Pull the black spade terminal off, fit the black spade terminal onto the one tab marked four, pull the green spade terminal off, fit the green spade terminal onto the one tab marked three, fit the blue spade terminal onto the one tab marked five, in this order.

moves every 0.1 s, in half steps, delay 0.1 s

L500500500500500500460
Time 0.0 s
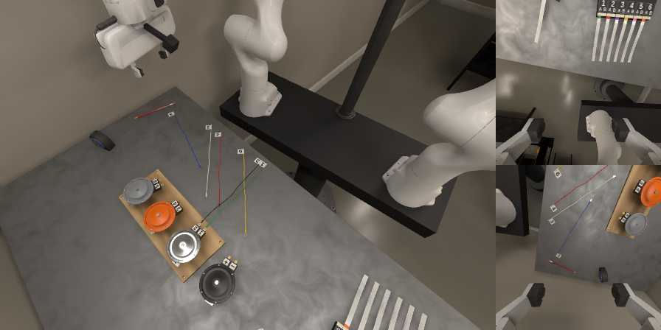C558 R436598388503600493451496413080e517543479 L625611247493600496417497556080e677548359

L483504506500500500460
L456512517498500502460
L426520528
L405526538496500504460
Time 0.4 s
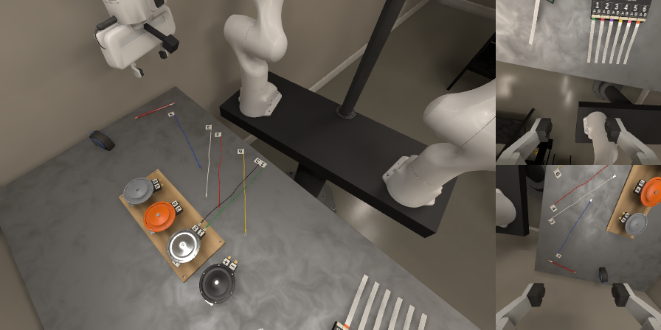C558 R436598388503600493451496413080e517543479 L618612250493600495417497556052e677547359

L391528542494502503467
L388530546493502505500
L386530546493502507500
L388530544491502507500
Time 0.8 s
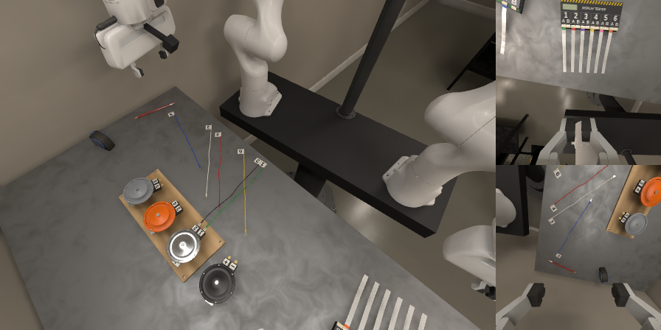C558 R436598388503600493451496413080e517543479 L595619259490599491417497556007e674546356

L388530544491502507500
L386532546491500507500
L388532546489502509500
L388532546487502509500
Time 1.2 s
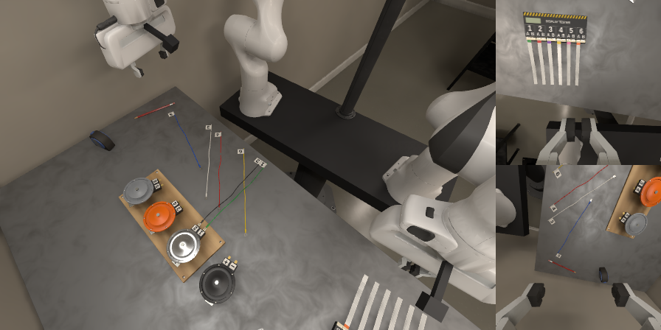C558 R436598388503600493451496413080e517543479 L570626269486598484417497556007e666543351

L388530544487502509500
L384530543489502509500
L386532544487502511500
L386532544487502511500
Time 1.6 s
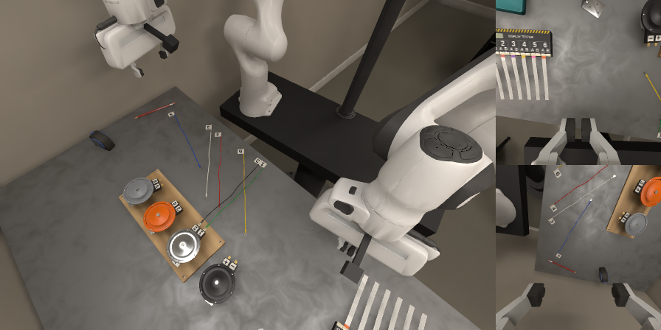C558 R436598388503600493451496413080e517543479 L545632279480595476418498557007e651540346

L388534544487504511500
L386534544485504512500
L386534544483502512500
L386534544485502512500
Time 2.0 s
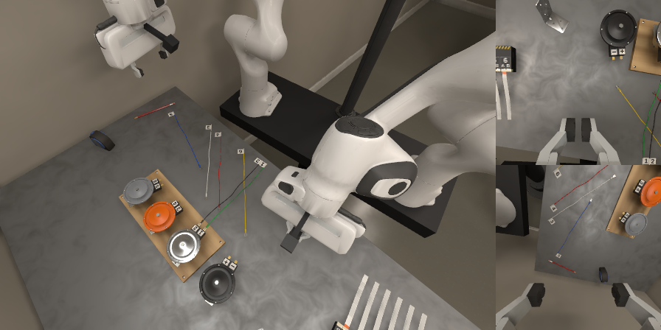C558 R436598388503600493451496413080e517543479 L520640289474590466419498558007e633541342

L388534544485504512500
L389536542482504514500
L387536542480504514500
L387538540480502514500
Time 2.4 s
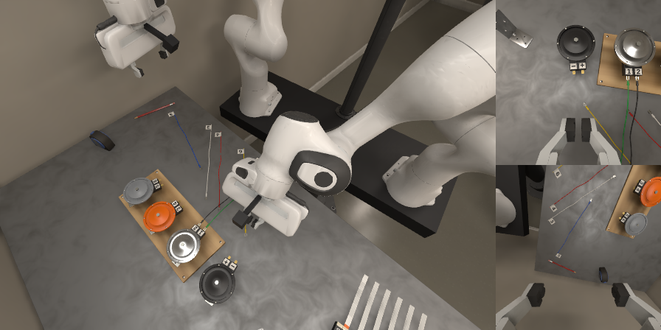C558 R436598388503600493451495413080e517543479 L496648298466583455420499560007e613547337

L393538538480502514500
L399540535480504514500
L417536525483504512500
L440530515487502511500
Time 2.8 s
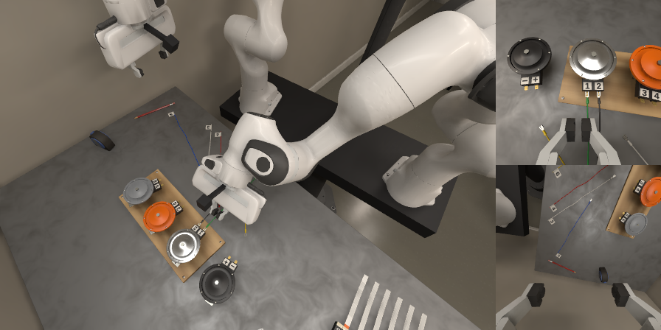C558 R436598388503600493451496413080e517543479 L473656307458573445421500561007e594559337

L461522506491502507500
L476518499495502506500
L488512497
L496506498
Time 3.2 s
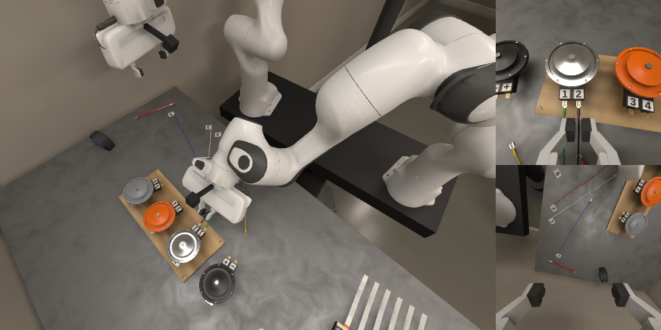C558 R436598388503600493451496413080e517543479 L466662308455568442421500561007e586566339

hold
hold
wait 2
L496508496
L495518491
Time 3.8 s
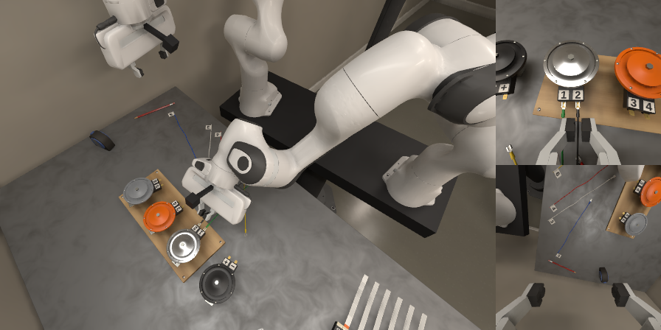C558 R436598388503600493451496413080e517543479 L465662308454567442421500561007e585567339

L495524491
L495520493
L496514498
L498512498
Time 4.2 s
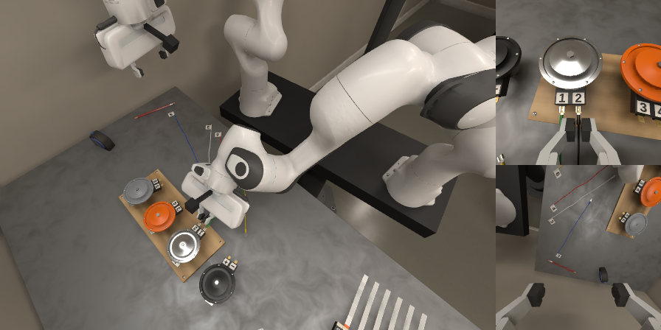C558 R436598388503600493451496413080e517543479 L464666306454567442421500561007e583570338

L498506500
L500504500
hold
hold
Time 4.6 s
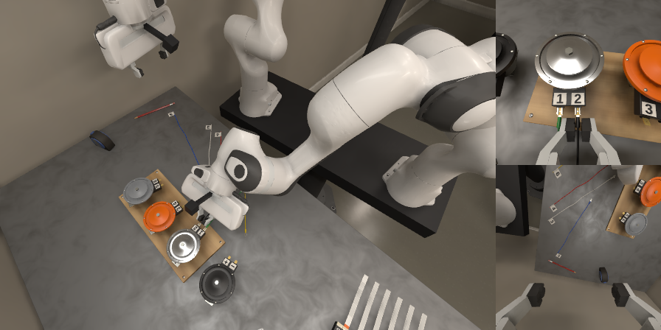C558 R436598388503600493451496413080e517543479 L464668306454567442421500561007e582571338

hold
L500500500498500500493
hold
hold
hold
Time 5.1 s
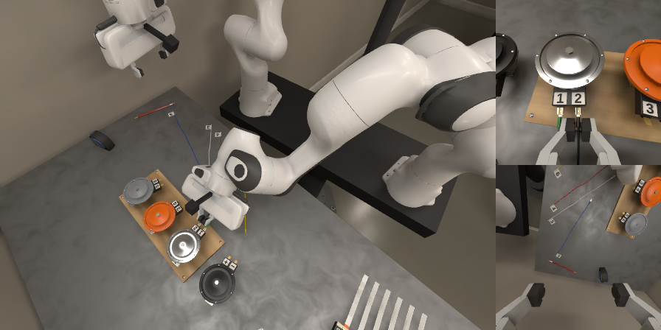C558 R436598388503600493451496413080e517543479 L464668306454567441421500562007e582571338

hold
hold
hold
hold
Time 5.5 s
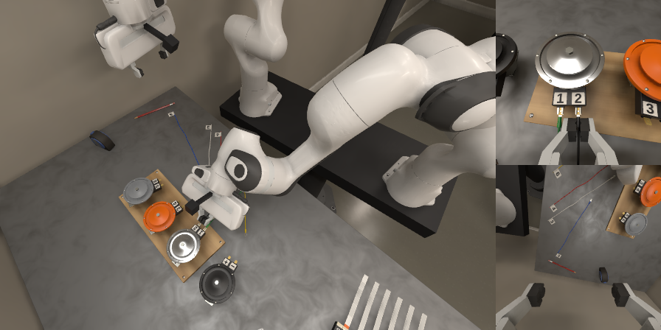C558 R436598388503600493451496413080e517543479 L464668306454567441421500561004e582571338

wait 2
L502500504
L503500508
L505500513
L506500517
L508502521
L509502525
L509500525502502498500
L509500525
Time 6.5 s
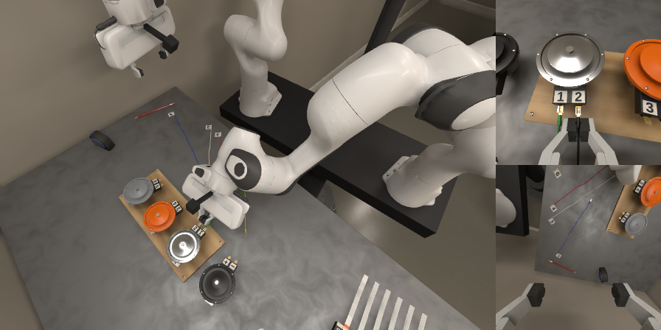C558 R436598388503600493451496413080e517543479 L464668307455566441421500561004e582570339

L508500519
L504500502
L506502497
L506500503
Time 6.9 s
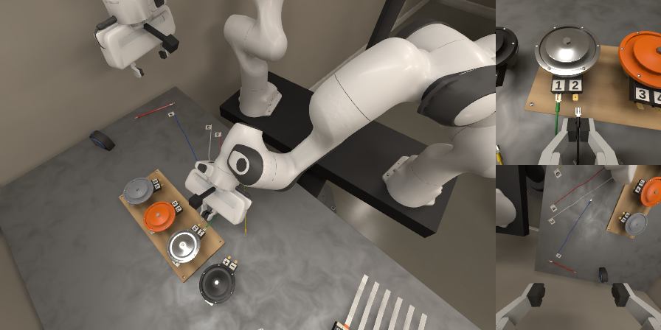C558 R436598388503600493451496413080e517543479 L466668310455567442421500562004e583569340

L504498504
hold
hold
hold
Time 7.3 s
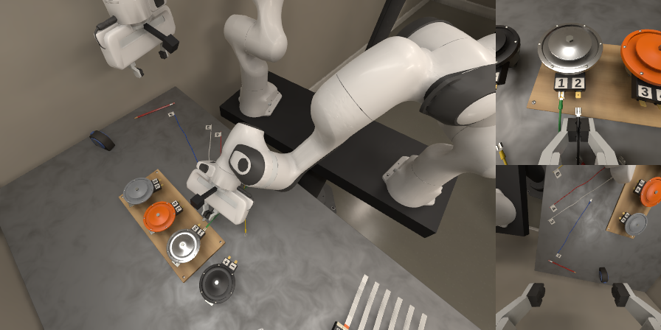C558 R436598388503600493451496413080e517543479 L467668310455567442421500562004e583569340

L495486506
L490474517504502496500
L474468535511508489500
L459474546518514482500
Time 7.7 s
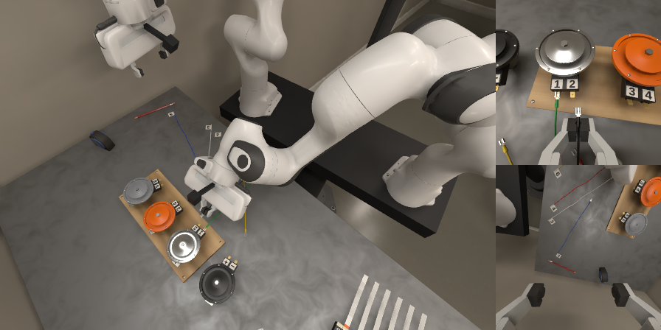C558 R436598388503600493451496413080e517543479 L465664313455570444422501563004e584568340

L452486553525520475500
L452494551529522473500
L462502538527520479500
L473508523520514484500
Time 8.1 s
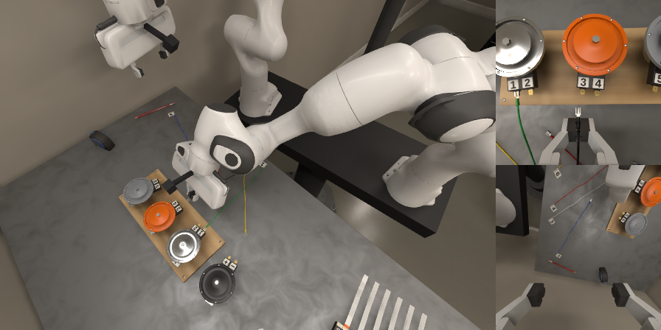C558 R436598388503600493451495413080e517543479 L455661324464586465433502574004e581572335

L485512512513510487500
L489512507509506491500
L492512501
L492510499
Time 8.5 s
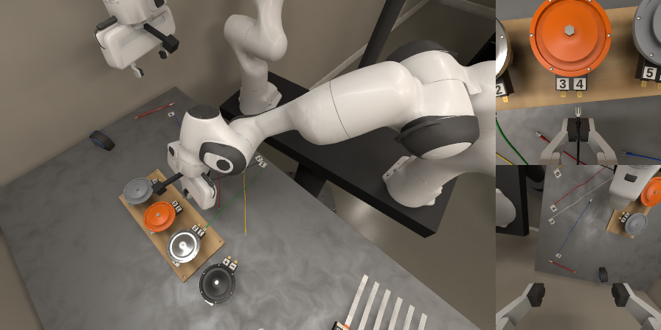C558 R436598388503600493451496413080e517543479 L451664327470592476438500578004e578578331

hold
hold
hold
L498502496500502500500
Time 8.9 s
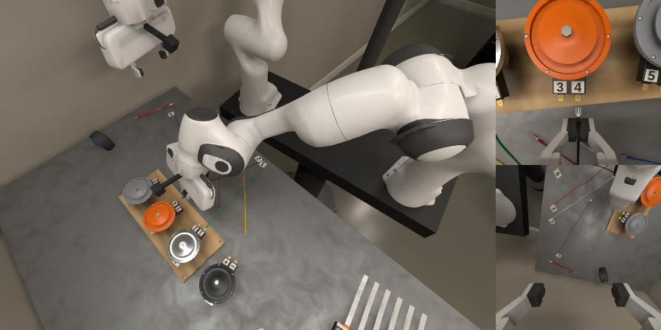C558 R436598388503600493451496413080e517543479 L451665326469592475438500578004e577579331

L497504494
L495504493
L494502497
L494502495
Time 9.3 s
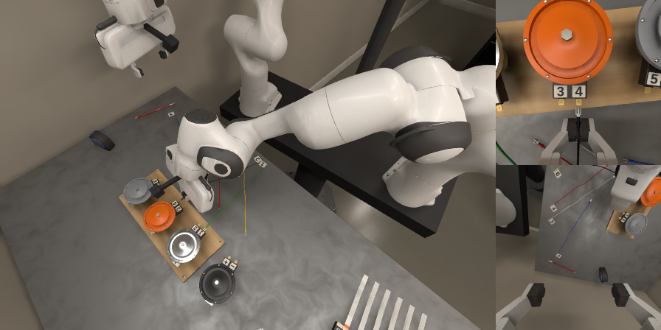C558 R436598388503600493451496413080e517543479 L450665325469592476438500579004e577580331

L495506491
L493508489500498500500
L494510485498496498500
L492512483500502500500
